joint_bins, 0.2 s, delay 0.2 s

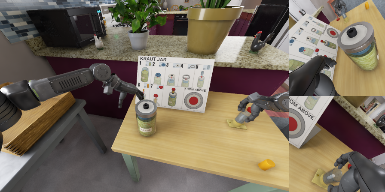R joints 93 68 -78 93 -116 61 -142, 610 -407 83, 0 0 -100, 99 -13 0, 52, tips 15 13 124, 23 81 126, 6 80 125, -10 40 66, -21 39 59. L joints 111 43 -98 84 113 -54 -29, 607 148 107, -2 0 -100, -44 90 1, 96, tips 15 12 123, 21 -106 124, 4 -106 125, -13 -106 122, -28 -105 102. Torso joints 131. Base. Camera 210 12 510, 75 12 -65, 13 -99 -3

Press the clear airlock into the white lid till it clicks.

128 128 128 128 128 128 128 96 128 130 128 128 125 128 128 125 128 128 128 128 128 128 128 128 128 128 128 128 128 128 255 128 128 128 128 128 128 128 128 128 128 128 128 128 128 128 128 128 128 128
